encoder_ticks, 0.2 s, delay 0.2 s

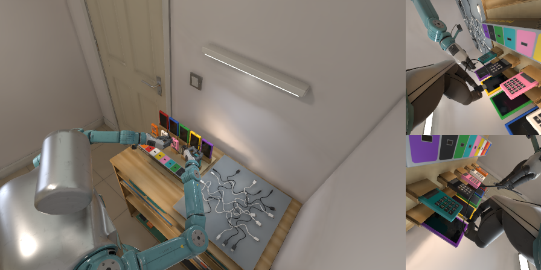R joints 72 13 -75 75 19 -15 -40, 679 86 965, 96 19 -19, -20 98 -2, 0, tips 20 36 106, 20 54 108, 7 46 62. L joints 36 56 -35 125 22 -35 -40, 580 227 989, 94 19 -28, -20 98 0, 3, tips 16 -33 124, 16 -58 125, 7 -45 63. Torso joints 260. Base. Camera 161 -456 1843, 49 50 -71, 77 -63 9
2872,2190,1196,2907,2260,1881,1595,0,20,36,106,20,54,108,7,46,62,2457,2687,1653,3465,2303,1654,1594,3,16,-33,124,16,-58,125,7,-45,63,260,0,0,2048

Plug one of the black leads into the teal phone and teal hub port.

2835,2180,1229,2889,2227,1915,1592,0,20,46,101,21,43,101,7,46,62,2458,2687,1653,3466,2303,1653,1594,0,19,-59,113,20,-34,114,7,-45,63,260,0,0,2048
